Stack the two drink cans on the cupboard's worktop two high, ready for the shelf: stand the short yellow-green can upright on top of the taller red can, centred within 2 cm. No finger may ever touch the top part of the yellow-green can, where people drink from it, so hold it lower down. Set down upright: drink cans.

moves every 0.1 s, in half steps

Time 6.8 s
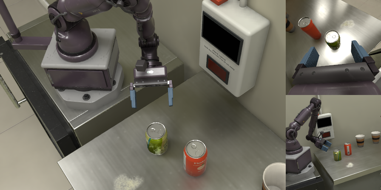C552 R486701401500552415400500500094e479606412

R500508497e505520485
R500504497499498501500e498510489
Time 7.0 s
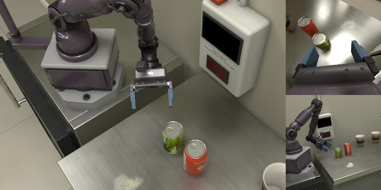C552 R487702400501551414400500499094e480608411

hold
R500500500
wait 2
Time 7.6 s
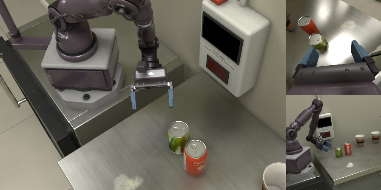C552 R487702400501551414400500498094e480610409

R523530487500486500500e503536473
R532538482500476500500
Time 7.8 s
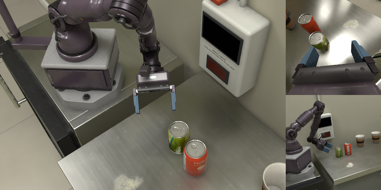C552 R490706399505551414400500494094e480614406

R535542479500470500500
R535542479501466499500
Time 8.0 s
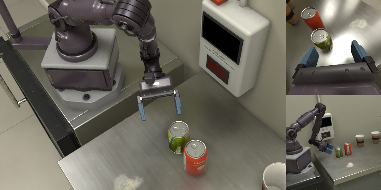C552 R493710396515551415402500483094e482618405

R535546473501470499500
R537550466500476500500
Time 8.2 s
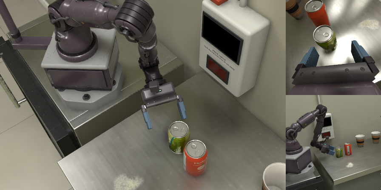C552 R497715393525551418404500471094e483621404

R533546465500484500500
R526538469
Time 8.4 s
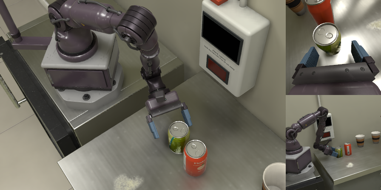C552 R501721389530551420406500465094e483625402

R517528474
R511518479
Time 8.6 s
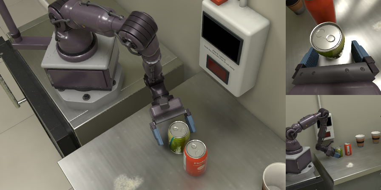C552 R503724386531551420407500464094e484628401

R505508487
R502502496
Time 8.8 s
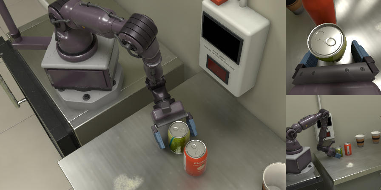C552 R504725385531551420407500464094e484629401

hold
R500500500
R500500500500500500467
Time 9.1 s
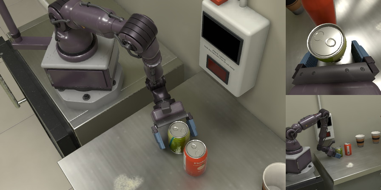C552 R504725385531551420407500464094e484629401

hold
hold
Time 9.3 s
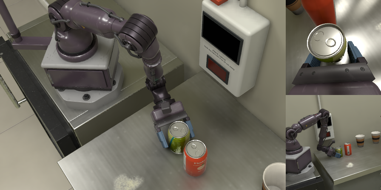C552 R504725385531551420407500464064e484629401

hold
R500500500500500500497
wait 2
R500486500
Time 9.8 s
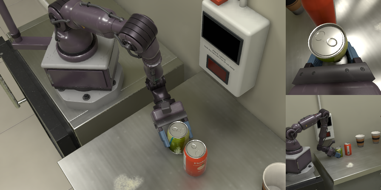C552 R504725385531551420407500464063e484629401

R500470500
R501448499
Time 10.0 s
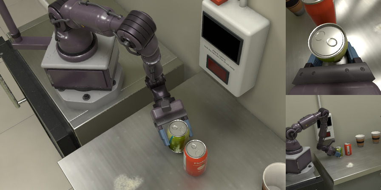C552 R504722385531551420407500464063e483625401

R503430497
R503412494e459414518
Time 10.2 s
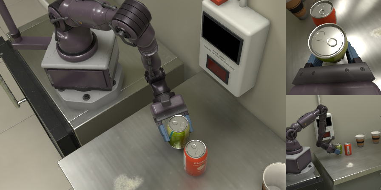C552 R504715385531552420407500464063e480618403

R503402492e448406526
R506398489
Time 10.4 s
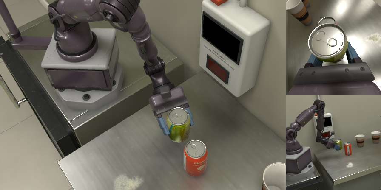C552 R505704384531552420407500464063e474607405

R506398486
R509398481500498500500
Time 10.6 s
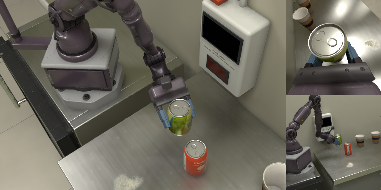C552 R505693382531552420407500464063e467597411

R514402471499494501500
R525416456499490499500
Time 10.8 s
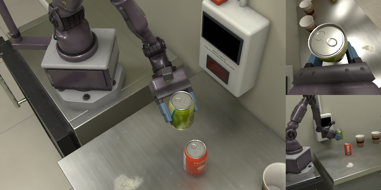C552 R507682379532552421407500462063e460588417

R531440442499488499500
R528498442500488500500
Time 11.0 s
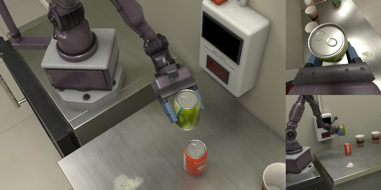C552 R510675373536552422409500458063e455585419

R524552452500492500500
R516574470
